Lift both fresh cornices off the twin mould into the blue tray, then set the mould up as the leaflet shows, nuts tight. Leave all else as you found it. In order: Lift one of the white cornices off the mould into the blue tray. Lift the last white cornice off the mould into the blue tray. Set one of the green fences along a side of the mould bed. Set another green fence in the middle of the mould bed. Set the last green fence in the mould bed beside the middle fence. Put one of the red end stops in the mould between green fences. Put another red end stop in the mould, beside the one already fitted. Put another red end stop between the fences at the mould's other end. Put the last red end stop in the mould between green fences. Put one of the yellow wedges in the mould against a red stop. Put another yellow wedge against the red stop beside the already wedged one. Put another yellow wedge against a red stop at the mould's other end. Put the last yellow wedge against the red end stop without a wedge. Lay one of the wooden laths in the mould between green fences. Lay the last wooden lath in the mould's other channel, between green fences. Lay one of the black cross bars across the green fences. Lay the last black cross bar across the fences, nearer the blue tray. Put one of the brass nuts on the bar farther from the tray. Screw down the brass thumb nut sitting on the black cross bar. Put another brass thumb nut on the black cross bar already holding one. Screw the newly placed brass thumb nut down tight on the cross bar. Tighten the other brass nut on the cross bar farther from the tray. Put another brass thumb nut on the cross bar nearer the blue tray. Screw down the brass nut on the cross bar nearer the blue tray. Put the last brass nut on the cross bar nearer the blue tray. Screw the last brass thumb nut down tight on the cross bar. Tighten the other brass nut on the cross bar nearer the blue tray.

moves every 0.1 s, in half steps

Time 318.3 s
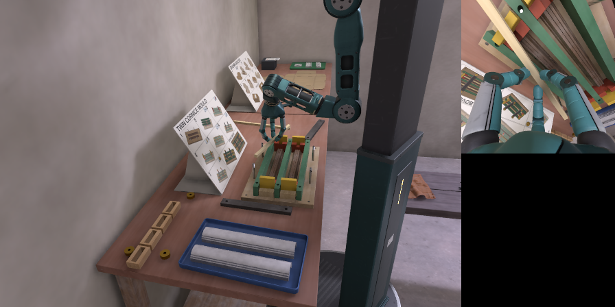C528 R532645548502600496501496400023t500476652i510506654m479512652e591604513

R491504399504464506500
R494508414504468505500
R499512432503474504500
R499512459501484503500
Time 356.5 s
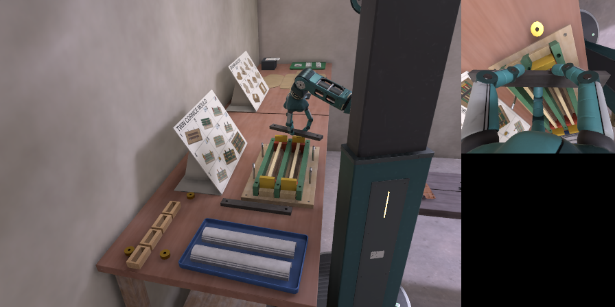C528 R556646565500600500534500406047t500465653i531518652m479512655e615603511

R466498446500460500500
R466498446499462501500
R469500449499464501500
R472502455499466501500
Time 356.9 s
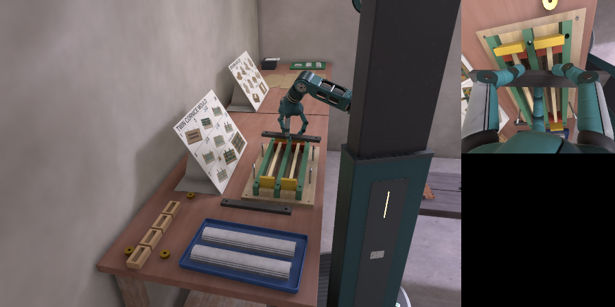C528 R550646554500600500559500419047t500465653i531518652m479512655e618603513

R477506463500472500500
R486508477499484499500
R493508490499492501500
R497504497499498501500
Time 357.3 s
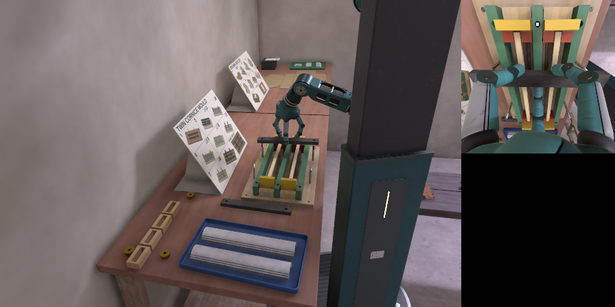C528 R546647549500600500570500428047t500465653i531518652m479512655e619603514

hold
hold
hold
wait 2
R501502501499500501500
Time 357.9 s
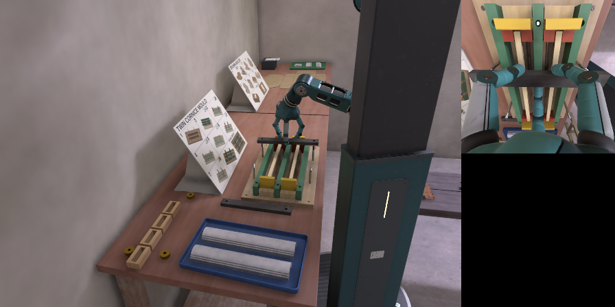C528 R546647549500600500570500428047t500465653i531518652m479512655e619603514

R501506501499500504500
R501510501
R500512503500500503500
R501516501
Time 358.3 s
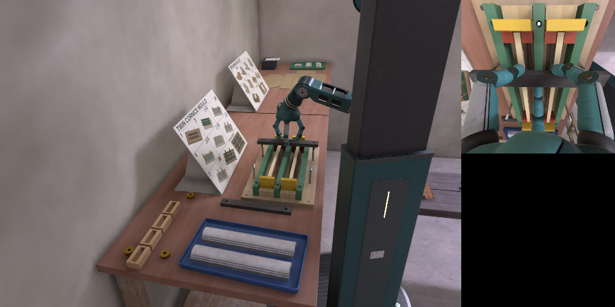C528 R546649549498600499570501428047t500465653i531518652m479512655e620603513

R501524501
R500528500
R500526500
R500520500
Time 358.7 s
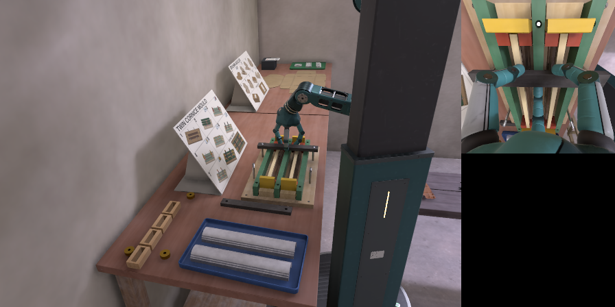C528 R546655549498600499570501428047t500465653i531518652m479512655e621603512

R500512500
hold
hold
R500500500
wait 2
Rt500483499i513507500m494503500
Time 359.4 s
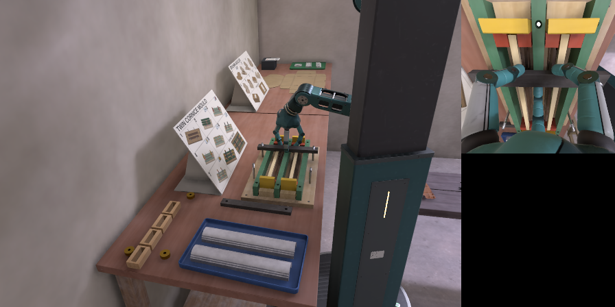C528 R546656550498600499570501428047t500465653i531518652m479512655e621603512

Rt500479499i514508500m491505500
Rt500479499i514508500m489506500
Rt500493500m494503500
Rt500505500i499500500m500500499
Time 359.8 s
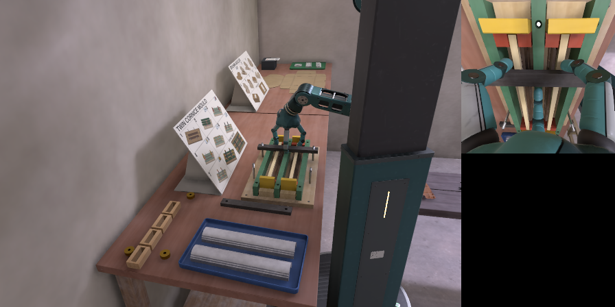C528 R546656549498600499570501428078t500444652i545526652m469518655e621603512

Rt500509500i496498500m503498498
Rt500508500
Rm502499499
hold
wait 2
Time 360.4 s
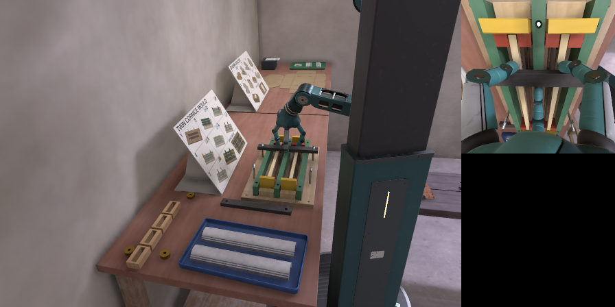C528 R546656549498600499570501428067t500453653i541524652m473516653e621603512

R500496500
R500492500
R500480500
R500470500
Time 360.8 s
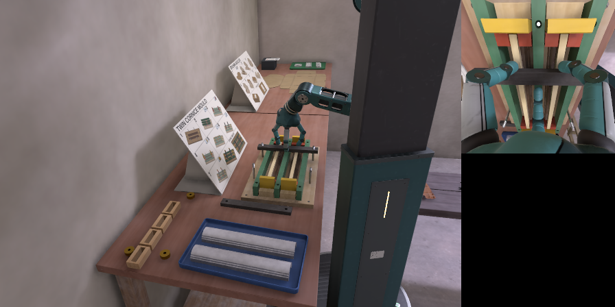C528 R546654549498600499570501428067t500453653i541523652m473516653e621603512

R500462500
R500464500
R500474500
R500486500
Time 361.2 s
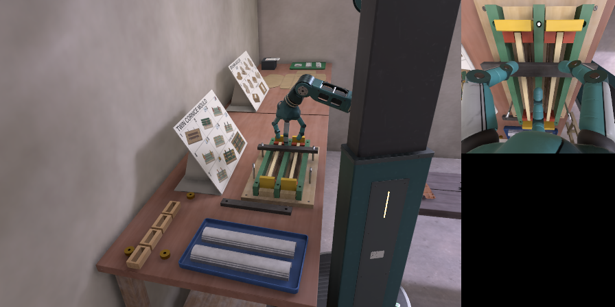C528 R546647549497600499570501428067t500454653i541523652m473516653e620603513

R500494500
hold
hold
B499500499
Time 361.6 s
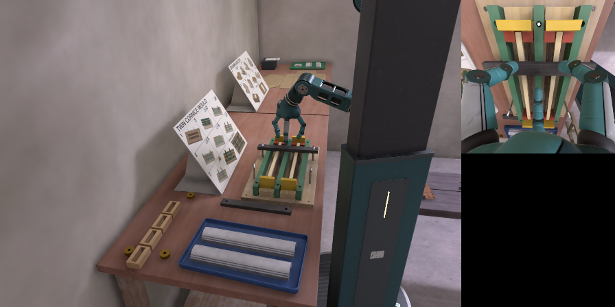C528 R546646549498600499570501428067t500454653i541523652m473516653e620603513

B492500493
B478500481
B462501466
B449502455
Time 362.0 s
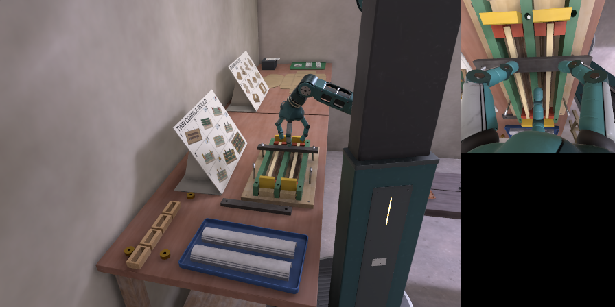C528 R550647544498600499565500424067t500453653i541523652m473516653e621603504

R502496489 B442503449
B440503449
B444502452
B453502460
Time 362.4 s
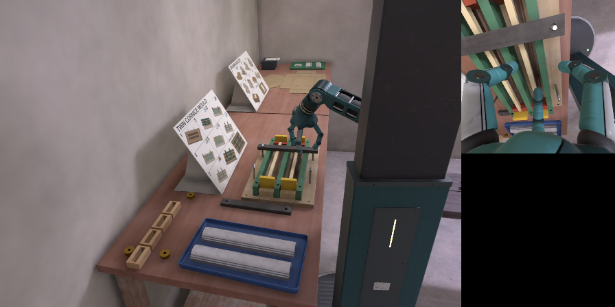C528 R557646527497600500554502416067t500454653i541523652m473516653e621603478

B466501470
B482501484
R500502504 B495500501
R501502505 B501500517
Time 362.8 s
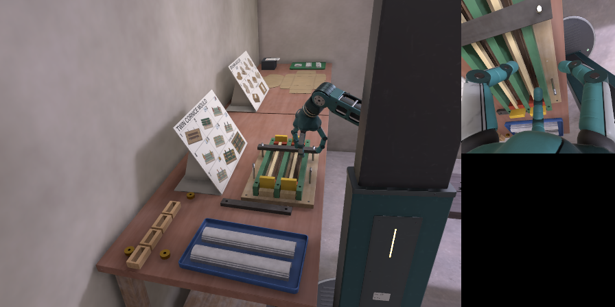C528 R558646520498600500550501414067t500454653i541523652m473516653e621603467

B501500534
R499500502 B500500550
B500500562
B500500569
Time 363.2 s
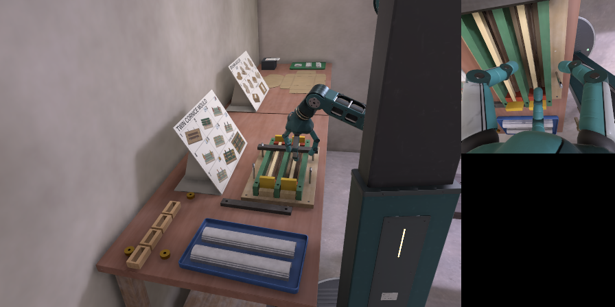C528 R549646514498600499562501422067t500454653i541523652m473516653e619603470

B500500572
B500500571
B500500566
B500500556
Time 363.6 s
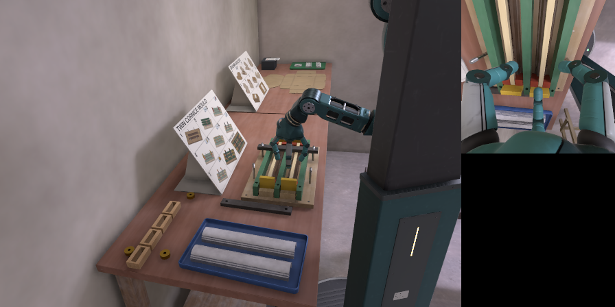C528 R541646503498600499575501434067t500454653i541523652m473516653e617603473

B500500542
B500500526
hold
hold
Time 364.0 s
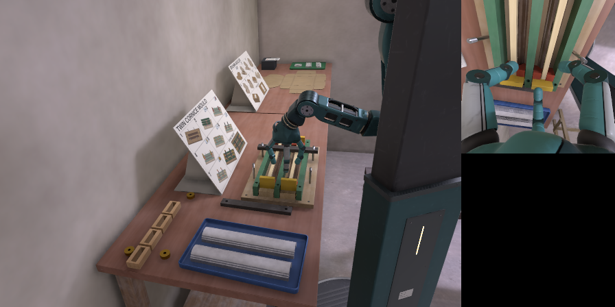C528 R537646497498600499581501441067t500454653i541523652m473516653e615603474

hold
R501500502
hold
hold
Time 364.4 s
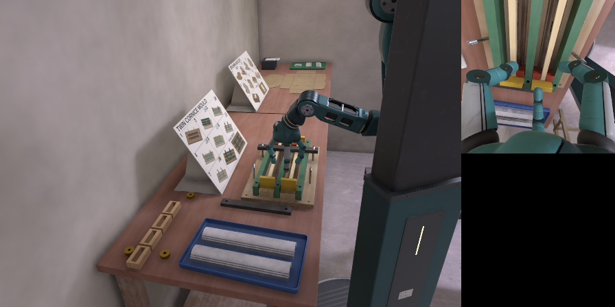C528 R537646498498600499580501441067t500454653i541523652m473516653e615603474

R496500498500502500500t500503500i497498500m493504500
R490500497500508500500t500501500i499500500m487507500
R477502492500518500500t500499500
R465502486499526498500t500499500
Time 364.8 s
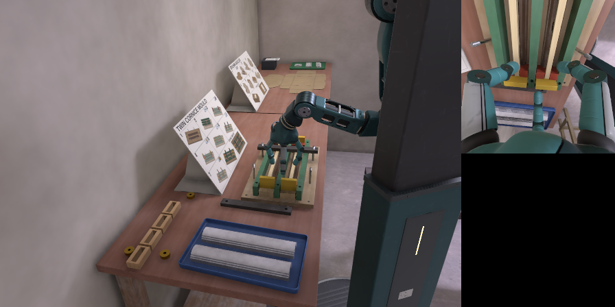C528 R534647497498600499575501434074t500454653i540523652m462522653e613603475

R457502482499532498500t500499500
R452502481499536498500
R449502480500540500500
R448502479500540500500
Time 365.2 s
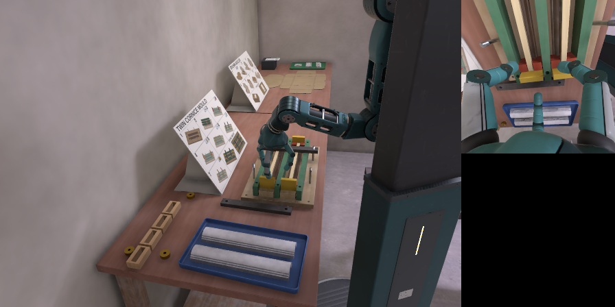C528 R524647493498600499555500417075t500454653i540523652m460523653e601605478

R450502479499538498500
R450502479499538498500
R450502479500538497500
R449504480502538499500
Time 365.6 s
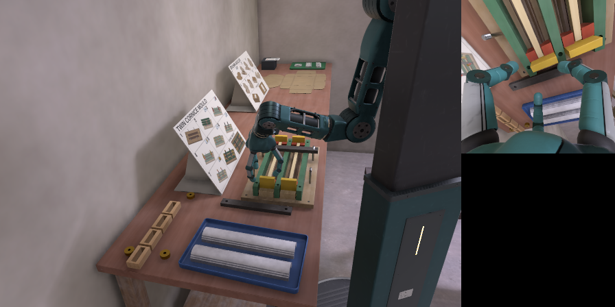C528 R514648488499600500530500405075t500454653i540523652m460523653e586604477

R450512479500538500500
R450520479500538500500
R450530479500538500500
R450538479500540500500
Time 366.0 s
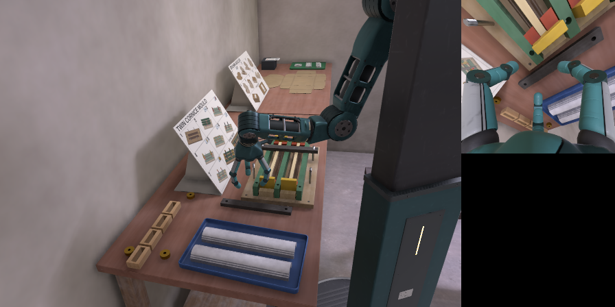C528 R503653484499600500503500400075t500454653i540523652m460523653e571600475

R450544479499538498500
R450546482499538498500
R454544484500534500500
R462538485500530500500
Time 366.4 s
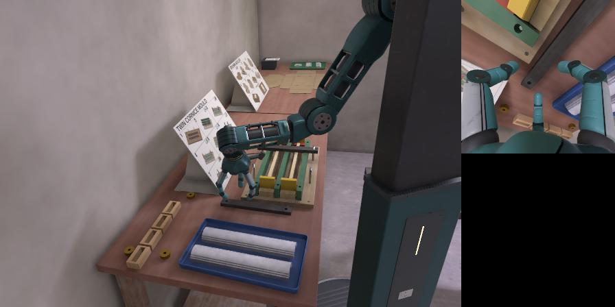C528 R494661481500600500480500402075t500454653i540523652m460523653e555593472

R477526489500520500500
R488514494500510500500
R499506498500504500500
R500502500
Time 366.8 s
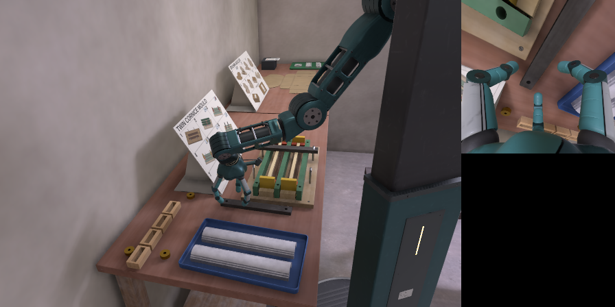C528 R491664479500600500470500405075t500454653i540523652m460523653e548588471

hold
hold
hold
R503502500
R503506500
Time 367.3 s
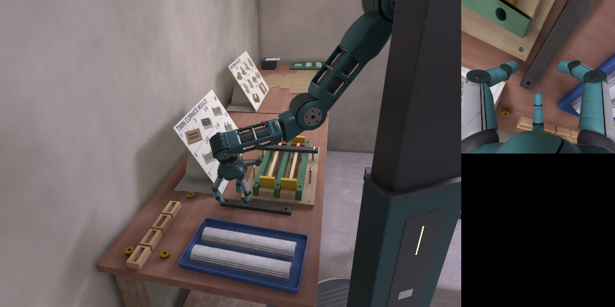C528 R491665479500600500470500405075t500454653i540523652m460523653e548588471

R503512500
R502518503
R501524502
R501524502
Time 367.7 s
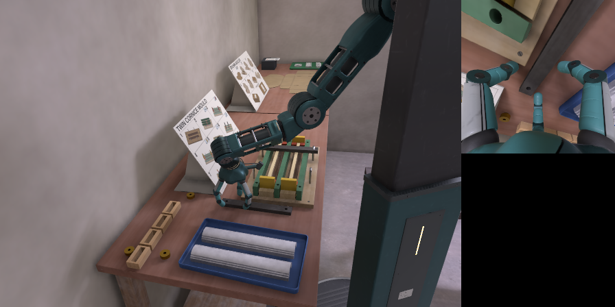C528 R491668480500600500470500405075t500454653i540523652m460523653e547587471

R500516500
R500508500
hold
hold
hold
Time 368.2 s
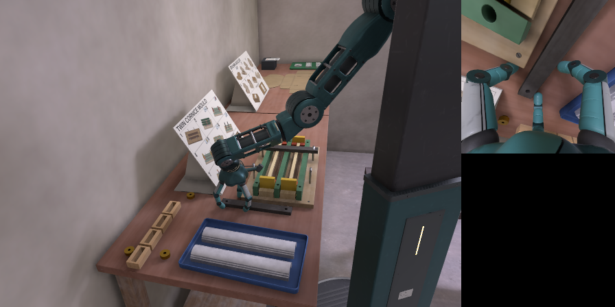C528 R491671480500600500470500405075t500454653i540523652m460523653e546586471

Rt500518501i491495500m510495500
Rt500517501
Rt500517501
Rt500514499
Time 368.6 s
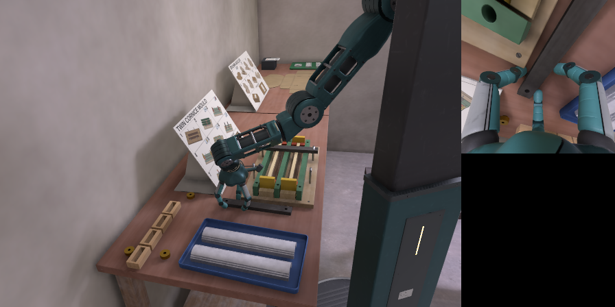C528 R491671480500600500470500405053t500470654i532519653m468518653e546586471

Ri498499500
Rt500510498i498499500
Rt500513496i496498500m501499499
Rt500517494i495497499m502499499
Rt500520492i493496499m503498498
Rt500522490i492495498m505497498
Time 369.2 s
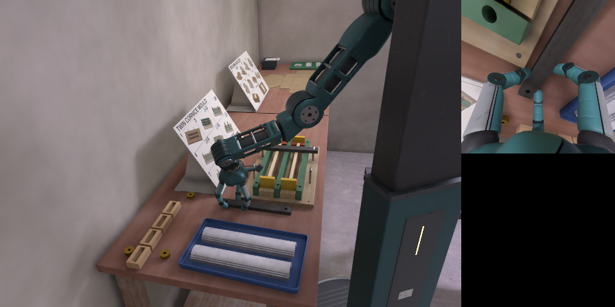C528 R491671480500600500470500405047t500477654i532518653m468518652e546586471

Rt500524488i490494497m506497498
Rt500526486i489494496m507496498
hold
R500498500
R500496500
R500490500t500504498i497499500m503499500
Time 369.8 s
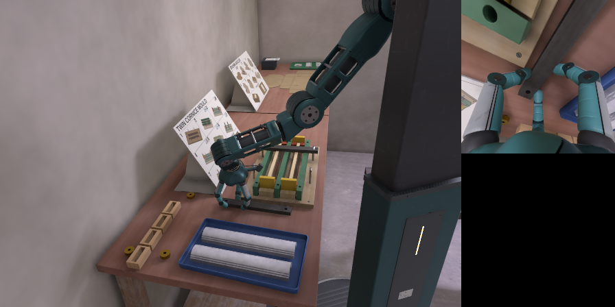C528 R491670480500600500470500405047t500478653i532518652m468518652e546586471

R500482500t500506498i496498500m504498501
R500472500t500509497i495497500m505497501
R501464502t500514495i493496499m506497500
R503462500t500518493i492495498m506496499
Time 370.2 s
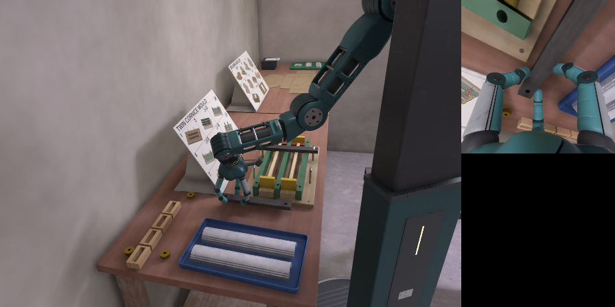C528 R491665480500600500470500405048t500476654i532518653m469518654e549588471

R503464500t500521492i491495497m507496498
R500474500
R500486500t500505498i498499499m501499498
R500494500500500500500t500507497i497499498m502499497
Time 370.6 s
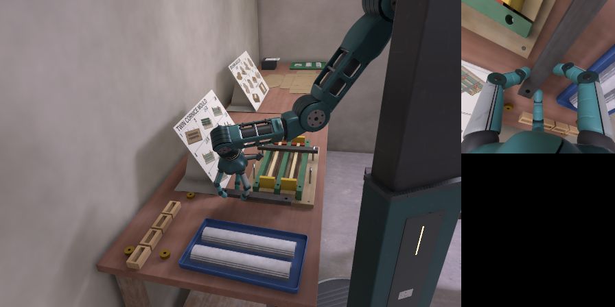C528 R491660480500600500470500405047t500477654i532518653m469518653e550590471

Rt500510495i496498498m502499497
Rt500515493i495497497m503498497
Rt500518491i494496497m504497498
R500498500t500520490i492496497m506497499
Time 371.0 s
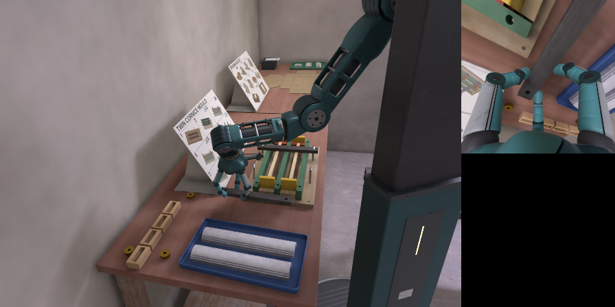C528 R492659480500600500470500405047t500477653i532518652m469518651e551590471

R501494502500498500500
R502486503500492500500
R506470508500482500500
R508452511500474500500
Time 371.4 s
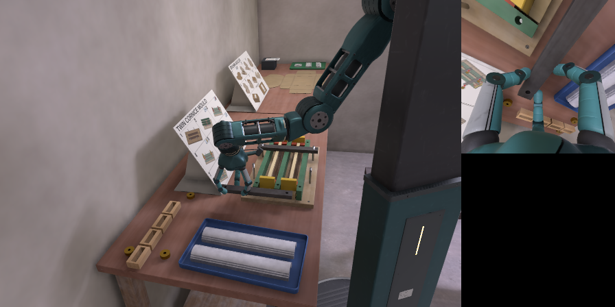C528 R492655481500600500478500402047t500477653i532518652m468518651e553591472

R513444515499466498500
R514448517499462498500
R516464518500460500500
R516480518502460499500
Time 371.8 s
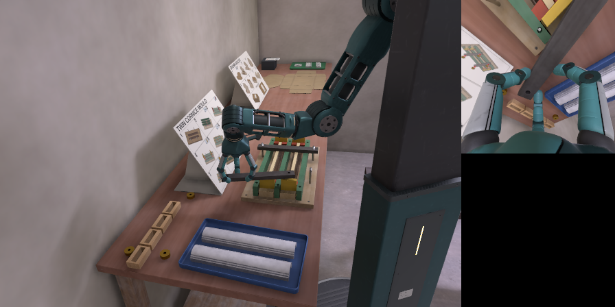C528 R495646484500600500505500400047t500477653i532518652m468518651e560595474

R517492520502460499500
R519498523500460500500
R527500530500462500500
R531500537500466500500
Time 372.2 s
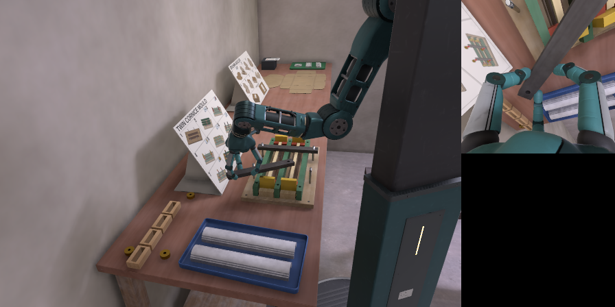C528 R500645490500600500533500406047t500477653i532518652m468518651e569599476

R539500548499480498500
R546500553499496498500
R543498550502514499500
R536498543502528499500
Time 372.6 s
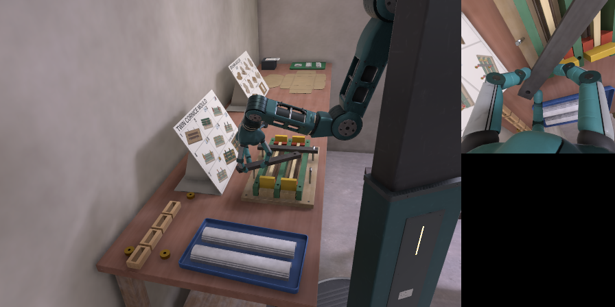C528 R508645500501600500532500405047t500477653i532518652m468518651e577602479

R528500536502538499500
R525500531502540499500
R521500526502540499500
R520498525502540499500
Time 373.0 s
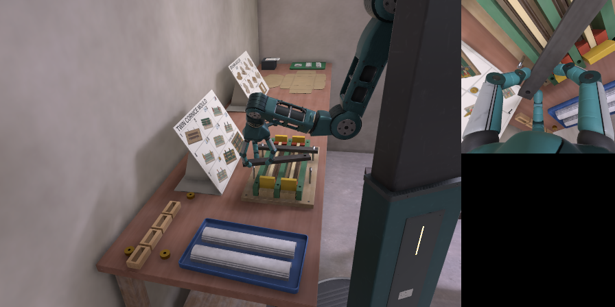C528 R513645506501600500504500400047t500477653i532518652m468518651e578602480

R519500523500540497500
R518500522500538497500
R516504518500534500500
R513508515500528500500
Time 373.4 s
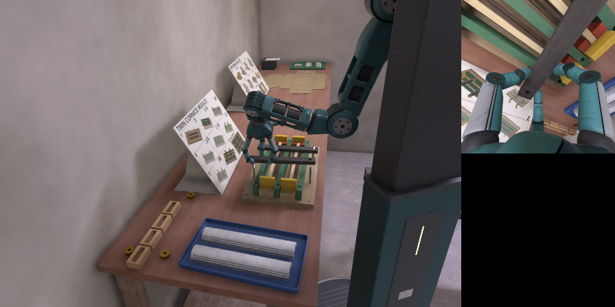C528 R517646510501600500478500402047t500477653i532518652m468518651e576602482

R509510509502518499500
R504506505
hold
hold
R500500500499500498500
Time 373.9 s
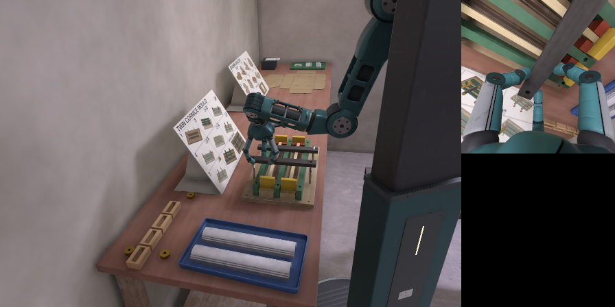C528 R518647511502600500473501404047t500477653i532518652m468518651e576601482

hold
hold
R500500500
R500502500
R501504502501500502500
